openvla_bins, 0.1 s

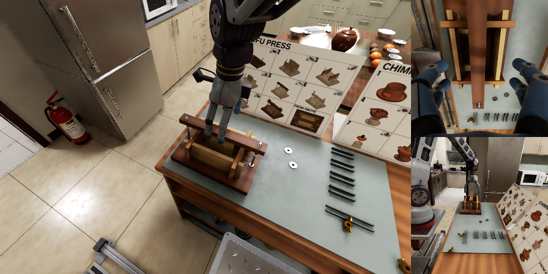R 52 -43 485, 0 63 78, 44 -70 56, 105, tips 19 -59 147, 18 62 147, -18 62 147, -18 -62 147. Base. Camera 534, 0 -63 -78

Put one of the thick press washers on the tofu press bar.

141 127 129 127 119 117 187 128 129 128 128 125 128 128 125 128 128 131 128 128 128 128
